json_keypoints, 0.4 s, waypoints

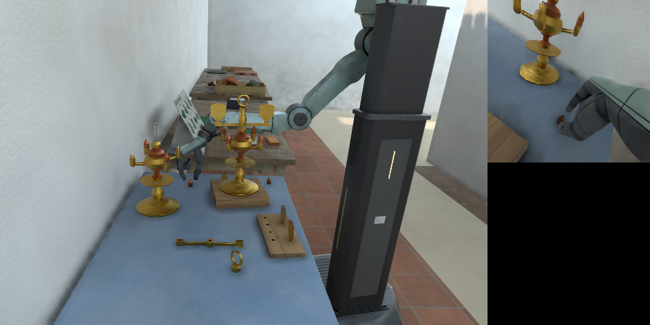R 94 716 42, -26 0 -96, -12 99 3, 14, tips 19 33 149, 20 79 150, 8 52 89, -14 48 80. Base. Camera -1229 831 602, 91 -23 -35, -23 -97 5
{"arm": {"points": [125.1, 716.7, 157.3, 95.7, 699.7, 41.0, 91.6, 733.2, 42.0], "thumb": [19.5, 32.9, 148.9], "index": [20.2, 79.2, 150.5], "middle": [8.4, 52.5, 89.2], "ring": [-13.8, 48.3, 79.7]}, "base": [0.0, 0.0, 0.000]}

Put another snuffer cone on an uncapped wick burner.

{"arm": {"points": [118.1, 715.6, 137.4, 88.1, 704.4, 21.2, 85.4, 726.8, 21.9], "thumb": [19.6, 40.0, 148.9], "index": [21.9, 67.8, 150.6], "middle": [8.3, 52.6, 88.5], "ring": [-13.8, 48.3, 79.8]}, "base": [0.1, 0.0, -0.001]}
